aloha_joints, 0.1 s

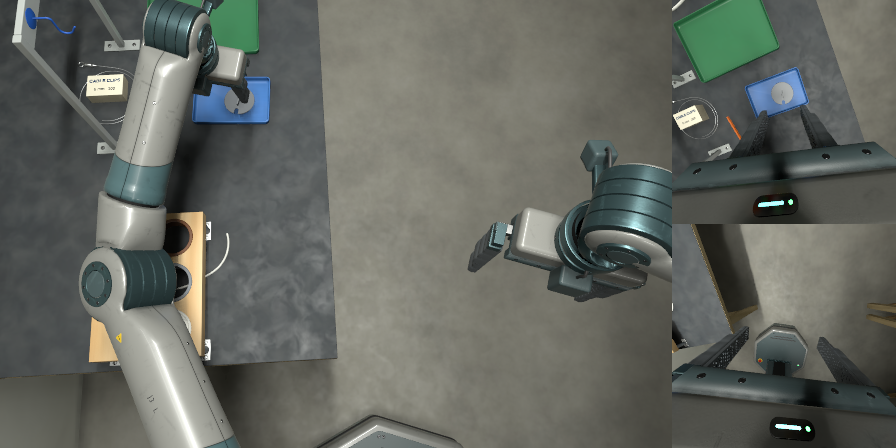R joints 119 10 -88 90 -61 97 -98, 520 42 294, 0 0 -100, 0 -100 0, 128. L joints 79 49 -49 59 63 -100 7, 747 568 120, 22 2 -97, 8 -100 0, 60. Torso joints 554. Camera 322 245 986, 27 7 -96, 28 -96 0
[1.385, 0.851, -0.859, 1.035, 1.108, -1.753, 0.123, 0.47, 2.082, 0.183, -1.531, 1.577, -1.066, 1.691, -1.706, 1.00, 0.554]

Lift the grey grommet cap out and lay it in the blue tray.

[1.389, 0.903, -0.836, 1.150, 1.147, -1.831, 0.179, 0.47, 2.081, 0.183, -1.531, 1.575, -1.067, 1.692, -1.707, 1.00, 0.554]
